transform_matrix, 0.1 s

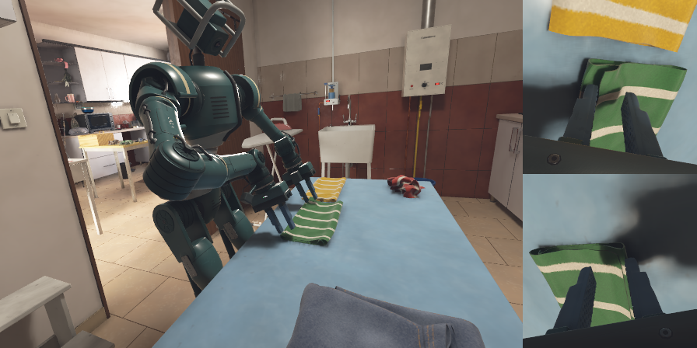R 343 -125 833, 43 1 -90, -90 0 -43, 30. L 357 121 833, 43 0 -90, 90 -1 43, 25. Base. Camera 574 -763 1172, -40 88 -25, 91 40 -8
right matrix: 0.007 -0.905 0.426 0.343 -1.000 -0.004 0.009 -0.125 -0.006 -0.426 -0.905 0.833; gripper: 0.030
left matrix: 0.003 0.902 0.431 0.357 1.000 -0.005 0.004 0.121 0.006 0.431 -0.902 0.833; gripper: 0.025
base: 0.000 0.000 0.000

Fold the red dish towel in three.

right matrix: 0.005 -0.933 0.361 0.337 -1.000 -0.003 0.008 -0.125 -0.006 -0.361 -0.933 0.833; gripper: 0.033
left matrix: 0.003 0.932 0.362 0.351 1.000 -0.005 0.005 0.122 0.006 0.362 -0.932 0.832; gripper: 0.031
